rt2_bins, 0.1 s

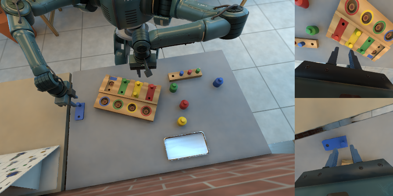R 555 -138 71, 0 0 -100, -92 -40 1, 38. L 357 192 169, 0 -1 -100, 33 -95 0, 32. Base. Camera 694 323 728, -36 -13 -92, -28 96 -3

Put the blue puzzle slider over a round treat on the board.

0 128 128 126 128 128 128 168 128 129 128 127 128 129 180 128 128 128
